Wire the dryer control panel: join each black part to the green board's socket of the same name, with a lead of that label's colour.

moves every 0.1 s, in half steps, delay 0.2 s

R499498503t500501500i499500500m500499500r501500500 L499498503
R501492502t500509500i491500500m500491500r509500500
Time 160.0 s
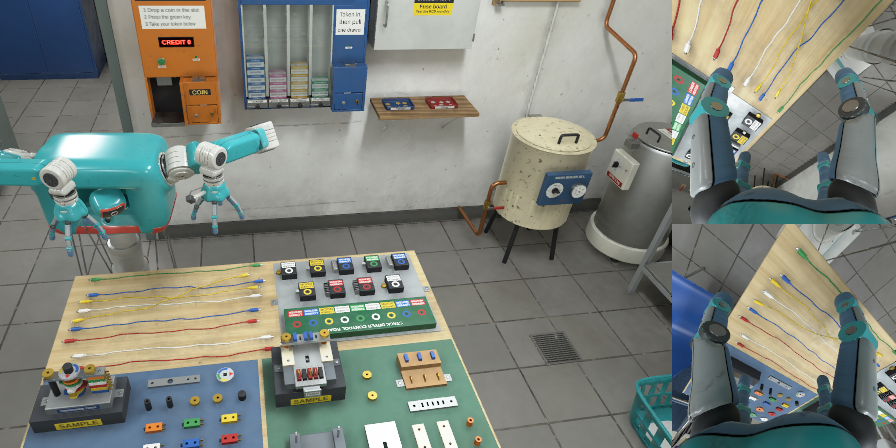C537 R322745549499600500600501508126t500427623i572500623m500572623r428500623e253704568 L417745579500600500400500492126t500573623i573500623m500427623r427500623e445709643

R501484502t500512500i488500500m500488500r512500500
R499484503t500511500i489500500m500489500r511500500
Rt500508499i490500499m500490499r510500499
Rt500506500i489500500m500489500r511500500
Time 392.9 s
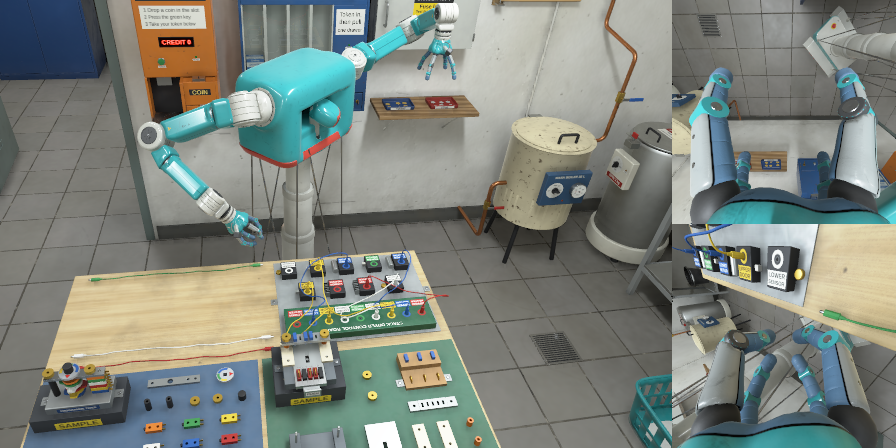C537 R439789609564575516431547555030t500478624i522500623m500522624r479500623e359714643 L600682736500600500442500419126t500573623i573500623m500427623r427500623e579662796

R498508501501500502500
hold
hold
R504516486500498500500
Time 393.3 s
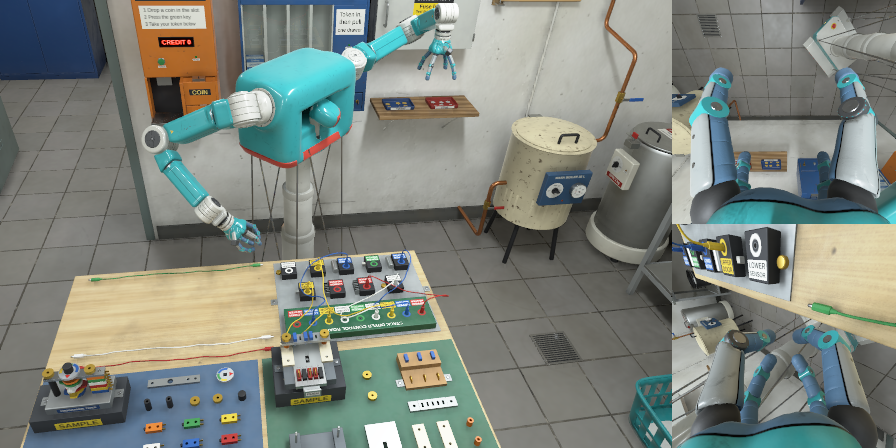C537 R438795610564575516431546556030t500478624i522500623m500522624r479500623e360716644 L600682736500600500442500419126t500573623i573500623m500427623r427500623e579662796

R505536472500496500500
R505554468500496500500
R505564472500496500500
R504556482
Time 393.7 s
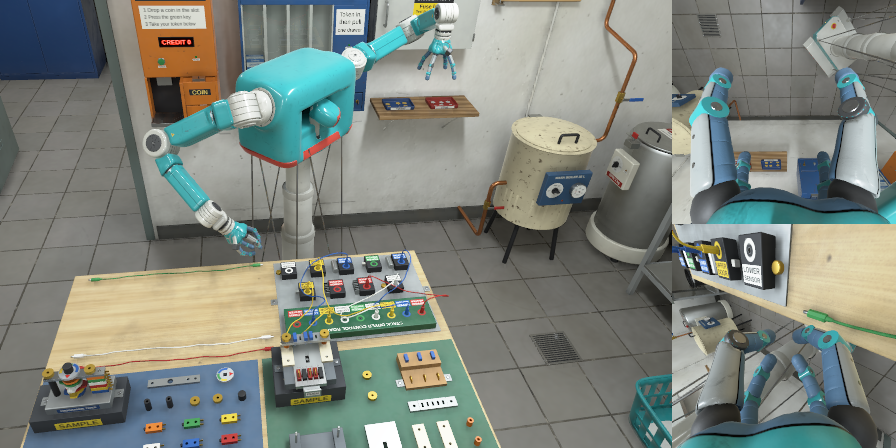C537 R439800606563575518430546555030t500478624i522500623m500522624r479500623e363722639 L600682736500600500442500419126t500573623i573500623m500427623r427500623e579662796

R501540493
R499520498
Rm500501500
hold
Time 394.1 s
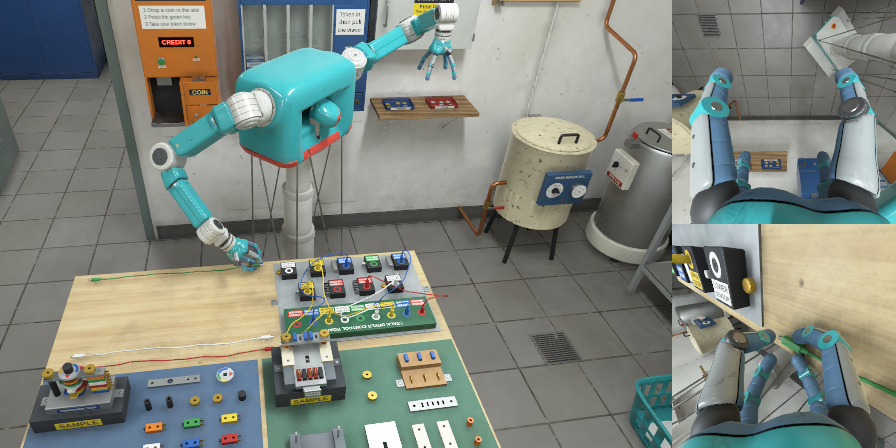C537 R440811603563575519429546554028t500478624i520500622m500520623r479500623e367728636 L600682736500600500442500419126t500573623i573500623m500427623r427500623e579662796

Ri503500501m500503501
Ri504500502m500504502
Ri505500502m500505502
Rt500506500i499500502m500499502r506500500
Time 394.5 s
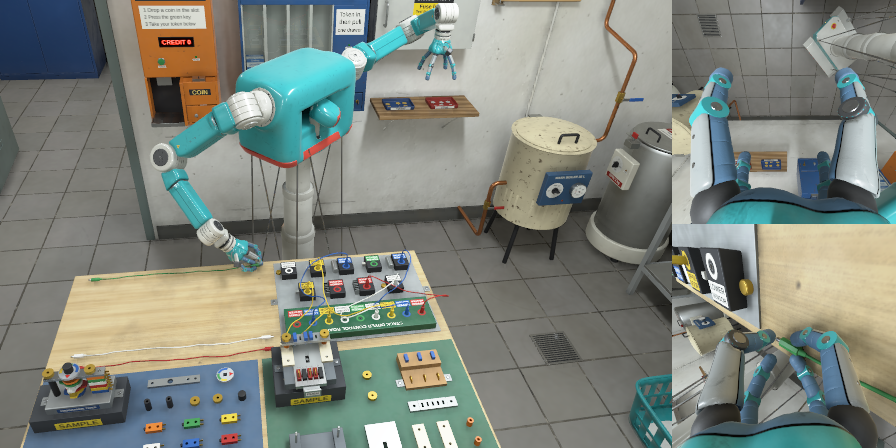C537 R440811602563575518429546553027t500478624i519500622m500519622r479500623e367728636 L600683736500600500442500419126t500573623i573500623m500427623r427500623e579662796

Ri498500502m500498502
Rt500506500i497500501m500497501r506500500
Rt500506500i501500501r506500500
Rt500506499i502500500m500502500r506500499
Rt500506499r506500499
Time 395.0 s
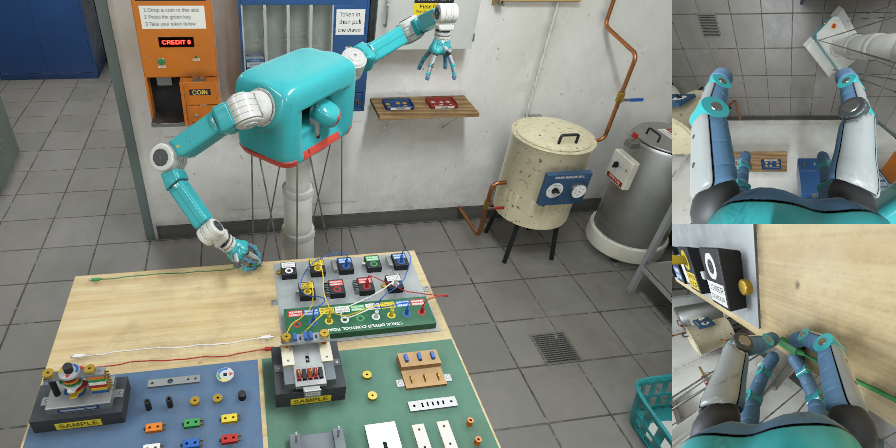C537 R440811602563575518429546553018t500485624i516500623m500516623r484500624e367728636 L600682736500600500442500419126t500573623i573500623m500427623r427500623e579662796

Rt500506500r506500500
Rr505500500
Rt500504500r505500500
Rt500505499r506500499
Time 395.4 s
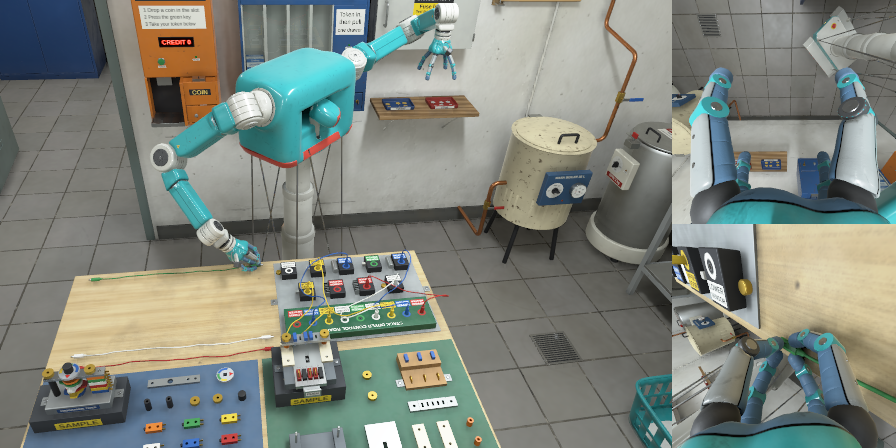C537 R440811602563575518429546553011t500492623i516500622m500516622r490500624e367729636 L600682736500600500442500419126t500573623i573500623m500427623r427500623e579662796

Rt500510494i489500495m500489495r515500491
Rt500522483i472500481m500472481r531500474
Rt500531470i461500463m500460463r540500453
Rt500530470i462500463m500461462r539500452
